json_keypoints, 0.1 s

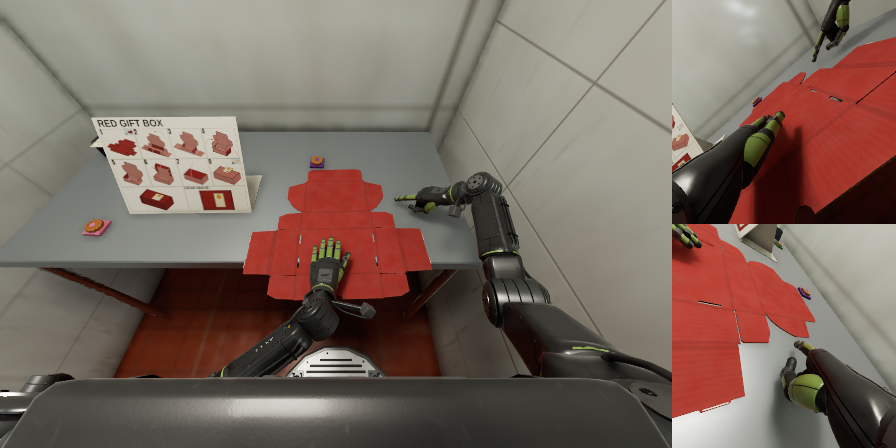R 577 -289 803, 1 3 -100, 67 74 3, 0, tips 32 84 88, 26 141 100, 5 40 64, -10 38 59, -21 38 54. L 364 9 784, 29 -2 -96, -95 7 -29, 30, tips 56 -104 74, 27 -144 97, 4 -154 102, -17 -145 98, -39 -121 88. Base. Head 0 54. Camera 96 -2 1407, 59 0 -81, 0 -100 0
{"right": {"points": [575.6, -293.0, 922.9, 569.9, -296.8, 802.7, 583.3, -282.0, 803.3], "thumb": [31.7, 83.5, 87.6], "index": [25.8, 140.8, 100.3], "middle": [5.4, 39.8, 64.3], "ring": [-9.8, 37.6, 59.1], "little": [-21.1, 37.5, 54.0]}, "left": {"points": [329.1, 10.9, 898.3, 340.7, 10.7, 776.3, 387.9, 7.5, 790.9], "thumb": [55.7, -104.0, 74.2], "index": [26.7, -143.5, 96.9], "middle": [4.1, -153.5, 102.1], "ring": [-17.3, -145.1, 97.6], "little": [-39.5, -121.2, 87.6]}, "base": [0.0, 0.0, 0.000], "head": [0.000, 0.935]}

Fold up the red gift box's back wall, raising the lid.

{"right": {"points": [593.2, -294.8, 913.2, 588.5, -298.6, 792.9, 601.6, -283.5, 793.6], "thumb": [31.7, 83.6, 87.5], "index": [25.9, 140.8, 100.3], "middle": [5.5, 39.2, 64.8], "ring": [-10.0, 37.9, 59.0], "little": [-20.7, 37.5, 54.2]}, "left": {"points": [329.3, 11.3, 891.2, 341.0, 11.1, 769.3, 387.9, 7.9, 783.7], "thumb": [55.7, -104.1, 74.2], "middle": [3.9, -153.5, 102.2], "little": [-39.9, -123.0, 85.0]}, "base": [0.0, 0.1, 0.000]}
